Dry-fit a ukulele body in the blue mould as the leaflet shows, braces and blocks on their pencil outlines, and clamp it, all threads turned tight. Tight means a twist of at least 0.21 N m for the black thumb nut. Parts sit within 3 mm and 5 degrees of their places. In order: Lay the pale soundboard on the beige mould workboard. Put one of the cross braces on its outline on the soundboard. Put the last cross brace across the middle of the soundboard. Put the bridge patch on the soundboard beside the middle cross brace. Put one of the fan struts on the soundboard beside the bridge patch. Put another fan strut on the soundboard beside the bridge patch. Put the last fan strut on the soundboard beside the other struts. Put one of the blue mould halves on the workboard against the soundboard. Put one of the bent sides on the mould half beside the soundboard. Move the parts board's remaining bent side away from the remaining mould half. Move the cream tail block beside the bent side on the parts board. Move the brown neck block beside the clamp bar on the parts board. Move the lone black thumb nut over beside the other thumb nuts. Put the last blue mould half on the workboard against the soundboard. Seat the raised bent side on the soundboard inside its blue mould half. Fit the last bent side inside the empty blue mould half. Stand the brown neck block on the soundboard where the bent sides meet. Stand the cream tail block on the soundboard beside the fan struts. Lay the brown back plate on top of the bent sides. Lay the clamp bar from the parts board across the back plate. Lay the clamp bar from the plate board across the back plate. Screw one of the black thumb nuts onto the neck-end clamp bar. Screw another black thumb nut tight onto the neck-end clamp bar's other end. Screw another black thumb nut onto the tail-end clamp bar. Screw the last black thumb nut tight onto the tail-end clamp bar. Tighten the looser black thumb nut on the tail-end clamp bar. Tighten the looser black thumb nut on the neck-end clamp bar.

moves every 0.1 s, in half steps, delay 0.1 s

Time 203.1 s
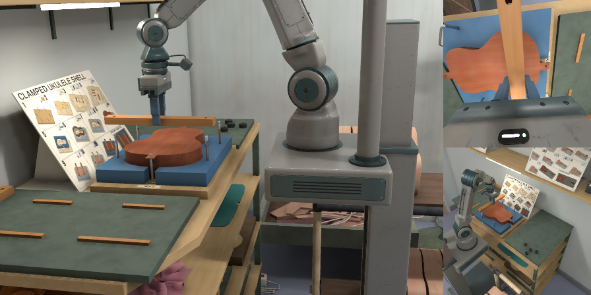C516 R455577571500600500480500402031e524469594

hold
hold
R502498501
hold
hold
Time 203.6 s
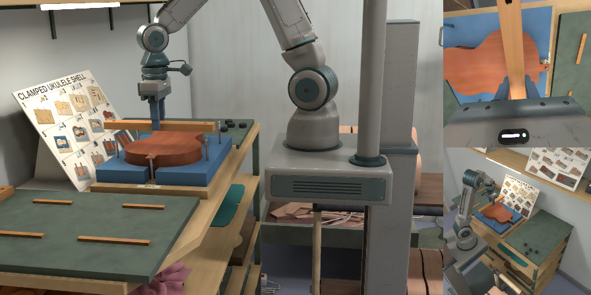C516 R455579571500600500480500402031e523469594

R500510500
R503518499499500497500
R503518499
R500512500500500500500
R500512500
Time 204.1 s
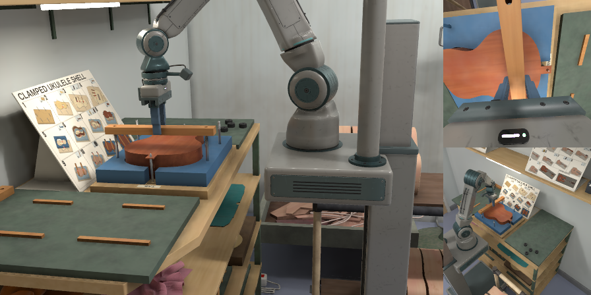C516 R455583570501600499480500402031e521471595

R500518500
R500528500
R500536500
R500532500
R500520500
